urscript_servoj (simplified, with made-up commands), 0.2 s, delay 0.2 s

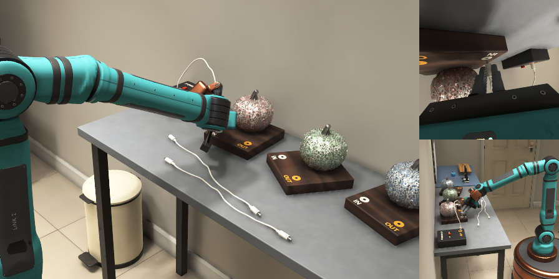R joints 12 -2 118 68 41 -92, 743 -10 913, 69 47 -55, -56 83 0, 11. Camera -341 -902 1624, 67 57 -48, 66 -75 3
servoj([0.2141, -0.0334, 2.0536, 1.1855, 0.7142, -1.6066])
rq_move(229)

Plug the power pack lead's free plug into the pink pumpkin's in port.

servoj([0.2147, -0.0248, 2.0699, 1.2122, 0.7059, -1.6422])
rq_move(255)
